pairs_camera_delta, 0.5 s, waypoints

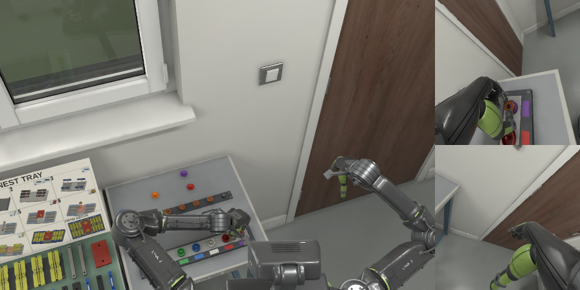R 411 121 1651, 0 62 78, -8 -78 62, 96, tips 15 -12 123, 21 106 124, 4 106 125, -13 107 122, -28 104 102. L 81 316 1766, -1 62 78, -65 59 -48, 8, tips 18 -30 107, 18 -63 108, 6 -44 67, -10 -41 59, -21 -41 53. Base. Camera 2406, 0 -62 -78

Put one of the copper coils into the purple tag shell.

R: position x=+0 y=+0 z=+0 | L: position x=+0 y=+1 z=+9 grip=-4 thumb thumb_x=+0 thumb_y=-1 thumb_z=-1 index index_x=+1 index_y=+3 index_z=-2 middle middle_x=+0 middle_y=+0 middle_z=+0 ring ring_x=+0 ring_y=+0 ring_z=+1 little little_x=+0 little_y=+0 little_z=+1 | base forward=+0 left=+0 turn_left=+0.0
